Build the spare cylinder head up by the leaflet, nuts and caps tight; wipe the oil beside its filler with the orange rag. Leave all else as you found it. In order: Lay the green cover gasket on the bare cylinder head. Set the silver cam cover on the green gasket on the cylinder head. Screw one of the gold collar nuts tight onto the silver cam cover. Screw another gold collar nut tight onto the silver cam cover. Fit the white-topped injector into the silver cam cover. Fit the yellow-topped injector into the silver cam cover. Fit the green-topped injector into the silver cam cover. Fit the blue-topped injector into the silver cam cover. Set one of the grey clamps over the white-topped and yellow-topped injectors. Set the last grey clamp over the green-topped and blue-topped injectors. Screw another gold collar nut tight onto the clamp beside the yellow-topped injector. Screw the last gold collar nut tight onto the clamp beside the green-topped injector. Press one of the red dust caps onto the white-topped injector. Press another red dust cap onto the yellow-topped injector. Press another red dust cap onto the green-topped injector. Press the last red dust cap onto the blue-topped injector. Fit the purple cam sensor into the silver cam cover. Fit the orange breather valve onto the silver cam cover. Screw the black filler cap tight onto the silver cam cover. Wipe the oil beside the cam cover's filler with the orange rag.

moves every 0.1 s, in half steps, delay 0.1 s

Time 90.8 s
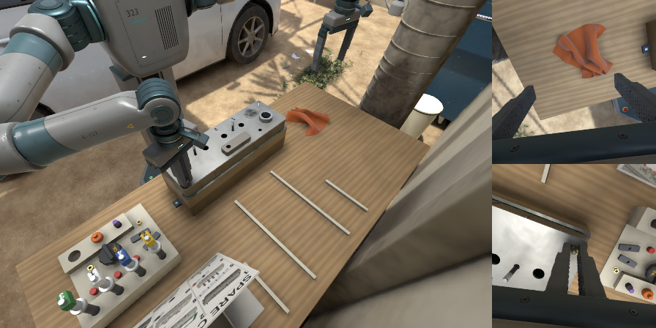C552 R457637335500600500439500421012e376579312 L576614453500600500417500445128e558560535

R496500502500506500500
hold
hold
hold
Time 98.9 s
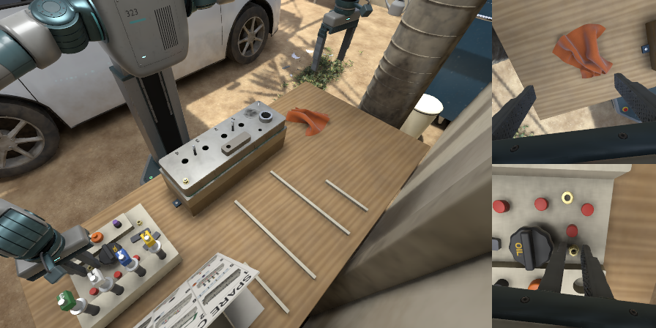C552 R392674286500600500420500439023e320583325 L576614453500600500417500445128e558560535

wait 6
R498498502
hold
R496500502
hold
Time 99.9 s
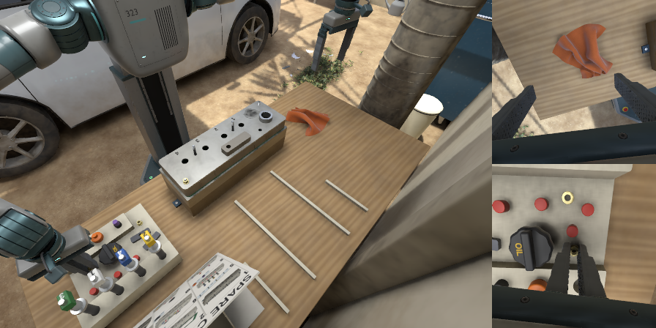C552 R391674286500600500421500439012e320583325 L576614453500600500417500445128e558560535

hold
R498464502
R500428502
R502394500
R500382502
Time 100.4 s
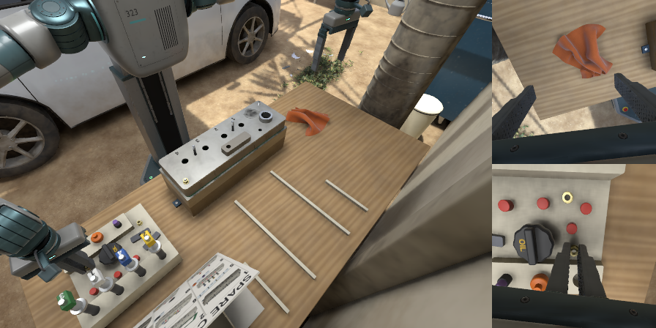C552 R391665286500600500420500439012e318581325 L576614452500600500417500445128e558560535

R500378502
R500378502e496468500
R500378502e502468496
R498378500
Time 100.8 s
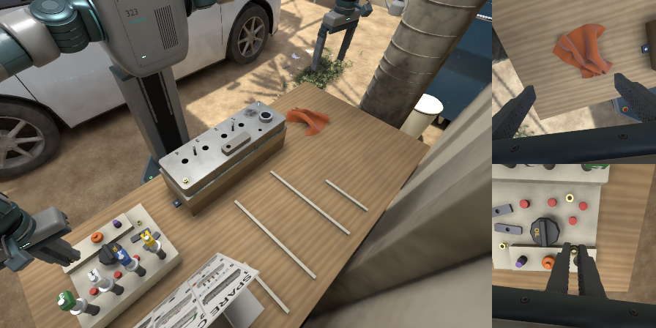C552 R392646286500600500420500439012e316576326 L576614453500600500417500445128e558560535

R500380502
R503384506500496500500
R523404529500476500500
R546428554500452500500
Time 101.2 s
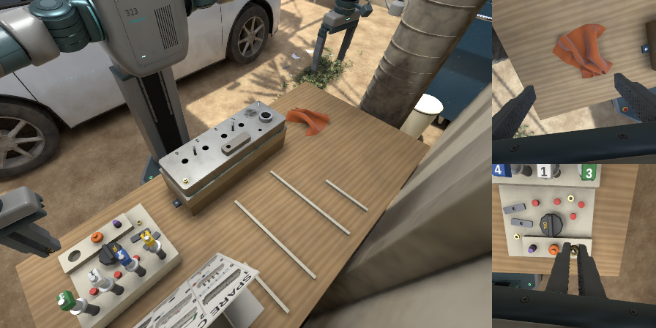C552 R392627287500600500422500437012e317572325 L576614453500600500417500445128e558560535

R573458585500424500500
R594480608500404500500
R605492621502390500500e573500464
R610498628502386500500
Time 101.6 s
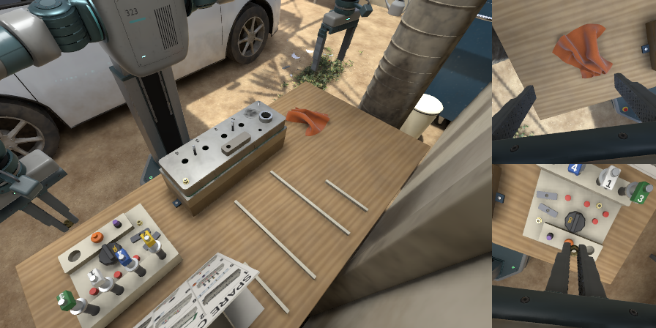C552 R406622302500600499460499408012e325572321 L576614453500600500417500445128e558560535

R610498630502384500500
R610498630502384500500
R610498630502384500500
R610498628502384500500
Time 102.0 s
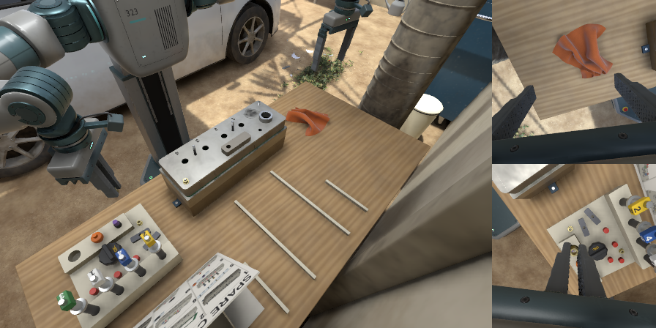C552 R424622323499600499525499403012e342573315 L576614453500600500417500445128e558560535

R610500628502384498500e646506473
R610500628502384498500e653496480
R610498628502384498500e656478488 Le500498498
R608500627502384500500e662478495
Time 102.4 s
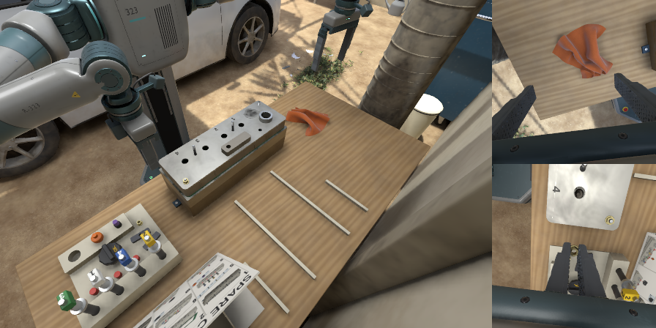C552 R442622343499600499579500439012e366572311 L576614453500600500417500445128e558560535

R608498627502384500500
R608498627502384500500
R610498628502386498500e674492530
R610500628502386498500e666474542
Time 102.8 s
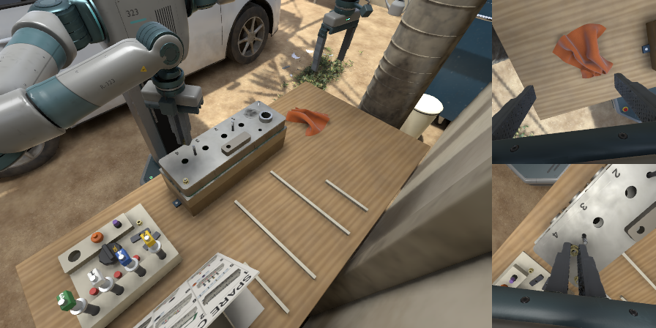C552 R460622364499600499600501500012e395570314 L576614453500600500417500445128e558560535

R608498625502384498500e665472555
R608498625502384498500e660480565
R608498625502384498500
R608498625502384498500
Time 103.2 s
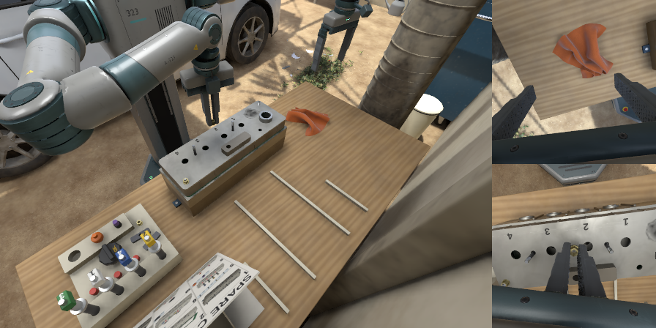C552 R478622385499600500580501560012e421566324 L576614453500600500417500445128e558559535

R608500627502384498500
R608500627502384498500
R610498626502384498500
R606500623502386498500
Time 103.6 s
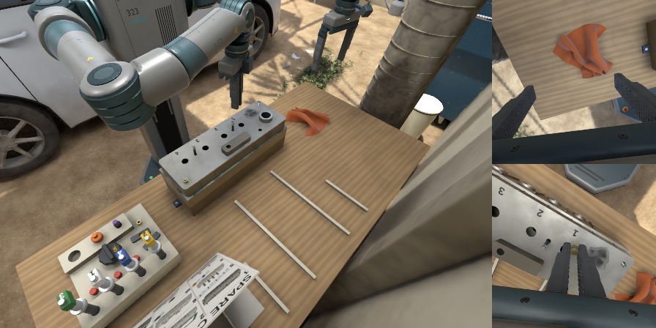C552 R496622406498600500526501596012e444566341 L576614453500600500417500445128e558559535

R596512610502398496500
R578526592500416496500
R550524558500444496500
R525514529
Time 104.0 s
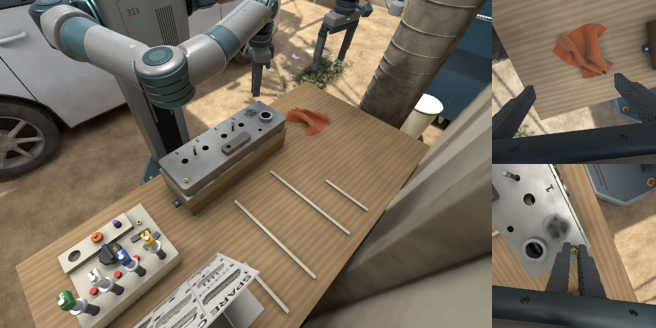C552 R510625422499600499476500597012e458568356 L576614453500600500417500445128e558559535

hold
hold
hold
hold
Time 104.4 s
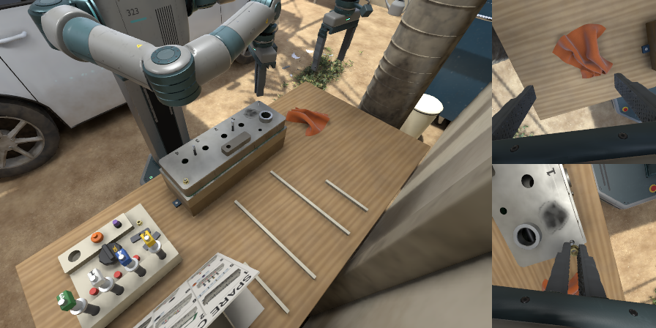C552 R511626423500600500471500596012e459569357 L576614453500600500417500445128e558559535

hold
hold
R494498497
hold
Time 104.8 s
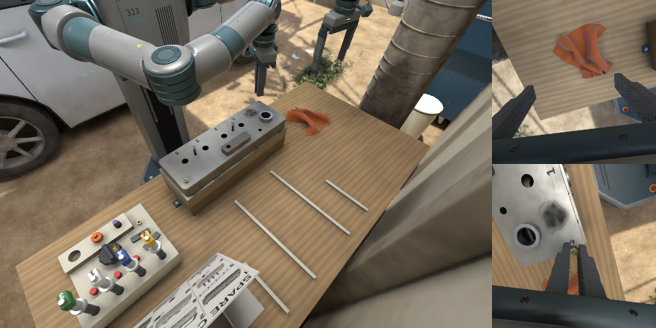C552 R511626423500600500471500596012e459569357 L576614453500600500417500445128e558559535

hold
hold
hold
R500514498
R502528496
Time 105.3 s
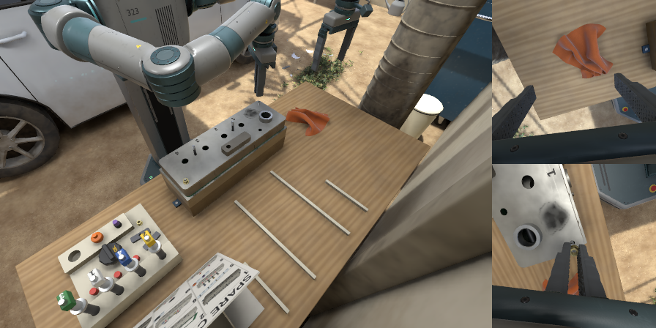C552 R511626423500600500471500596012e459569357 L576614453500600500417500445128e558559535

R502538496
R500536496502500498500
R498530498
R498524498
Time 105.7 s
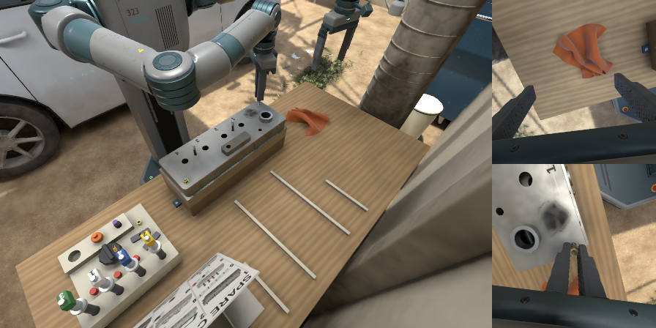C552 R512632422500600500471500596012e458573356 L576614453500600500417500445128e558559535

R498520500
R498518500
hold
hold
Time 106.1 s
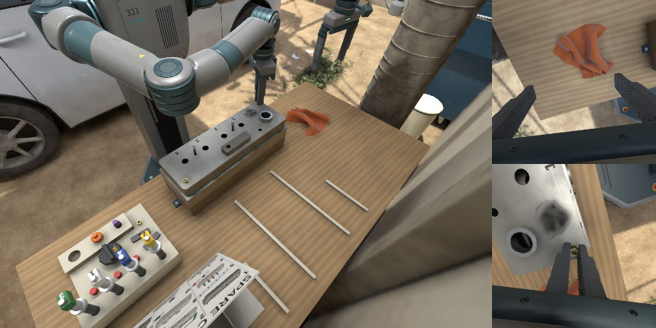C552 R512636422500600501471499596012e458575356 L576614453500600500417500445128e558559535

R496502500
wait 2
R496502500498544500500e502498502
R496502500498588500500
R498502500498624500500
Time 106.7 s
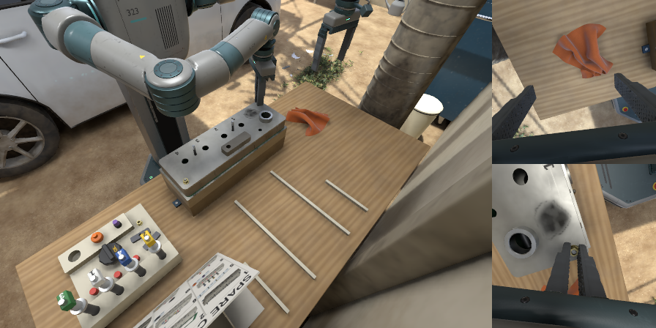C552 R512636422501600501481500598012e458575356 L576614453500600500417500445128e558559535

R498502500498636500500
R498502500500640500500
R498502500500642500500
R498502500498642500500e503508506
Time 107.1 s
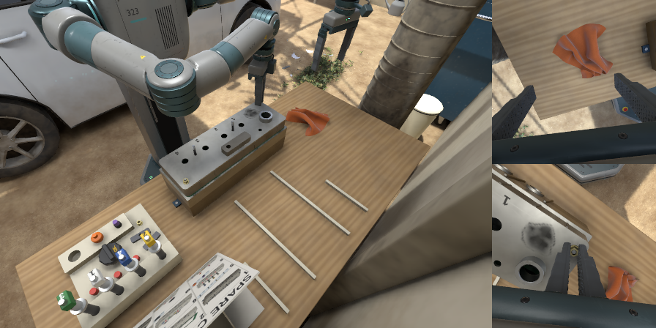C552 R512636422501600500553500585012e458577357 L576614453500600500417500445128e558559535

R498502500498642500500 Le503508494
R498502500498642500500
R498502500498642500500
R498502500498642500500e503510506
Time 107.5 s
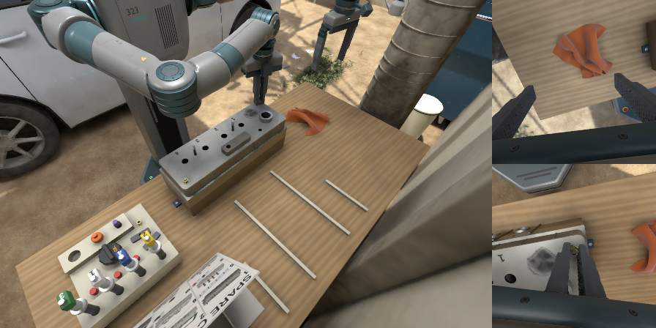C552 R512636422500600499597500522012e458578357 L576614453500600500417500445128e558560535

R498502500498642500500
R498502500500642500500
R498502500500642500500
R498502500500642500500e502508502
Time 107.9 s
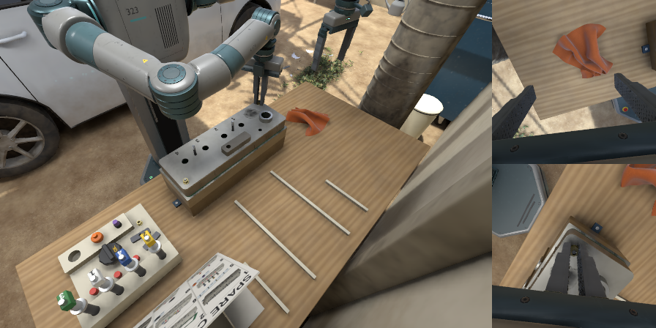C552 R512636422500600499585500447012e458580358 L576614453500600500417500445128e558560535

R498502500498642500500e502484500
R498502500498642500500e502474498
R496502500498642500500
R496502500500642500500
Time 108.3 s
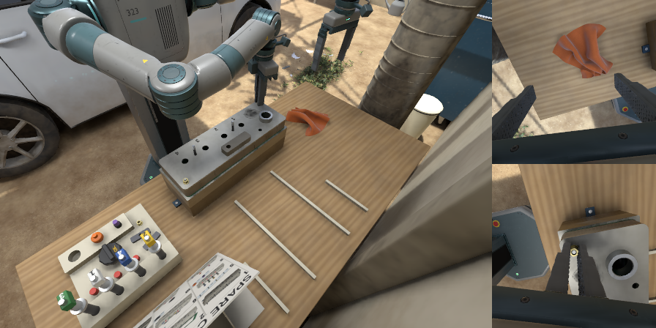C552 R512636422499600500522500402012e459577357 L576614453500600500417500445128e558561535

R496502500500642500500
R496502500500642500500
R496502500500642500500
R496502500500642500500e500512502
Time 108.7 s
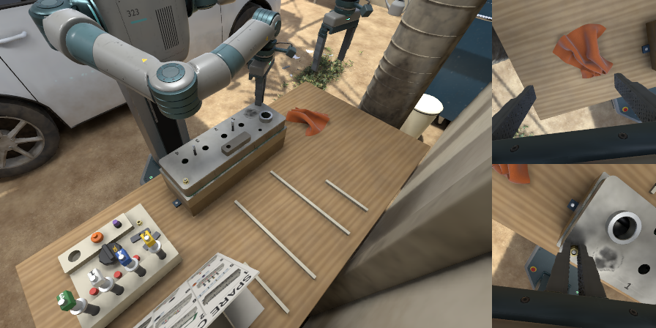C552 R512636422499600501446500416012e458579357 L576614453500600500417500445128e558561535

R496502500500642500500
R496502500500642500500
R496502500500634500500
R496502500500598500500
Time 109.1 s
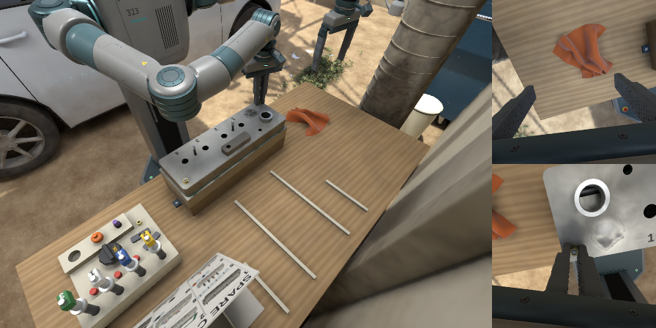C552 R512636422500600501402500479012e458580357 L576614453500600500417500445128e558560535

hold
hold
hold
hold
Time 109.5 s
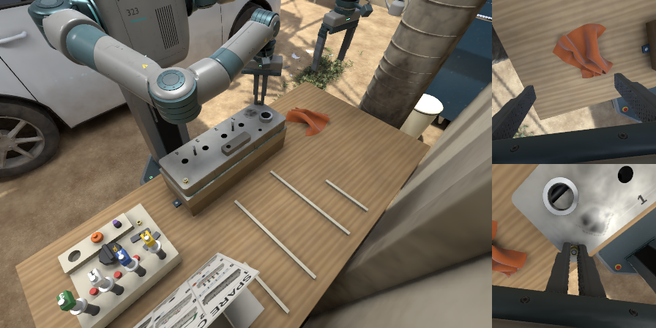C552 R512636422500600501401500512012e458581357 L576614453500600500417500445128e558560535

R496502500500502502500
hold
hold
hold
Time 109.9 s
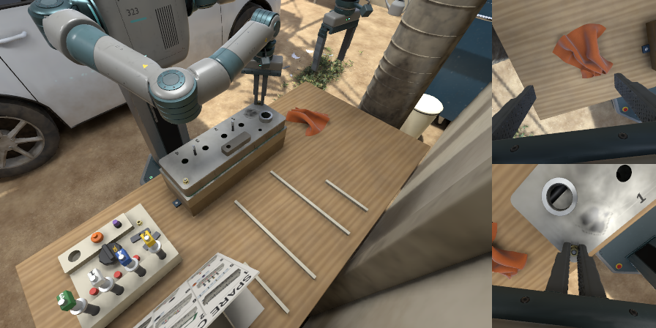C552 R512636422500600501401500513012e458581357 L576614453500600500417500445128e558560535

R498498500500500500500
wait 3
R498498500500500500510
R498498500500500500509
hold
hold
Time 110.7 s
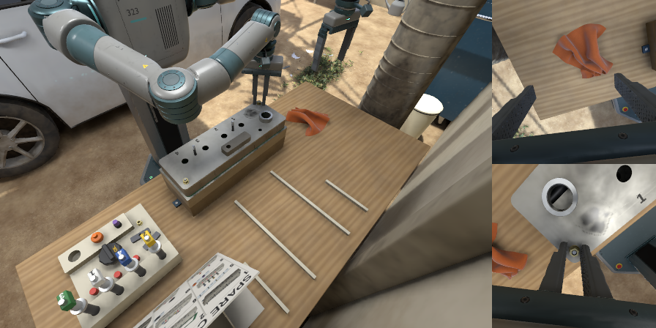C552 R512636422500600501401500513021e458581357 L576614453500600500417500445128e558560535

R496498500500482500500
R496500500500442500500
R496500500500400500500
R496500500500372500500
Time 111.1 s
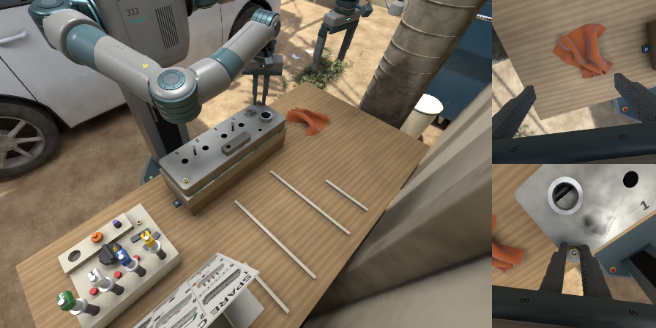C552 R512636422499600501401500488021e458581357 L576614453500600500417500445128e558560535

R496498502500362500500
R496498502500358500500
R496498500500356500500e502484500
R498498500500356498500
